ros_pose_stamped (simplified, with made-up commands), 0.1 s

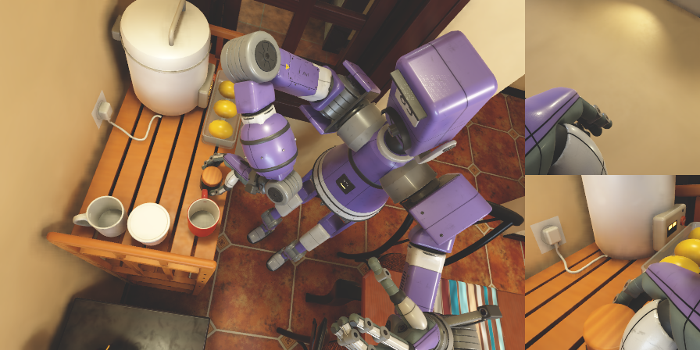R 381 -221 55, 62 -22 -75, -34 -94 0, 59, tips 15 10 124, 21 85 126, 4 84 126, -12 85 122. L 402 145 442, 15 -98 11, -88 -18 -43, 96, tips 15 12 123, 21 -106 124, 4 -106 125, -13 -107 122. Camera 609 24 870, -39 -20 -90, -78 59 21
right_pose: {position: {x: 0.3808, y: -0.2205, z: 0.0551}, orientation: {x: 0.922, y: -0.162, z: 0.345, w: 0.060}}
right_gripper: {position: 0.0593}
right_thumb: {thumb_x: 0.0152, thumb_y: 0.0102, thumb_z: 0.1244}
right_index: {index_x: 0.0210, index_y: 0.0847, index_z: 0.1255}
right_middle: {middle_x: 0.0041, middle_y: 0.0844, middle_z: 0.1256}
right_ring: {ring_x: -0.0123, ring_y: 0.0850, ring_z: 0.1218}
left_pose: {position: {x: 0.4017, y: 0.1449, z: 0.4419}, orientation: {x: 0.396, y: -0.536, z: 0.659, w: 0.350}}
left_gripper: {position: 0.0960}
left_thumb: {thumb_x: 0.0151, thumb_y: 0.0120, thumb_z: 0.1231}
left_index: {index_x: 0.0211, index_y: -0.1056, index_z: 0.1242}
left_middle: {middle_x: 0.0040, middle_y: -0.1062, middle_z: 0.1253}
left_ring: {ring_x: -0.0125, ring_y: -0.1069, ring_z: 0.1215}

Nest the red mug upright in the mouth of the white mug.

right_pose: {position: {x: 0.3810, y: -0.2202, z: 0.0551}, orientation: {x: 0.922, y: -0.162, z: 0.346, w: 0.060}}
right_gripper: {position: 0.0540}
right_thumb: {thumb_x: 0.0152, thumb_y: 0.0142, thumb_z: 0.1244}
right_index: {index_x: 0.0210, index_y: 0.0797, index_z: 0.1255}
right_middle: {middle_x: 0.0041, middle_y: 0.0860, middle_z: 0.1255}
right_ring: {ring_x: -0.0123, ring_y: 0.0800, ring_z: 0.1218}
left_pose: {position: {x: 0.4020, y: 0.1452, z: 0.4417}, orientation: {x: 0.396, y: -0.536, z: 0.659, w: 0.350}}
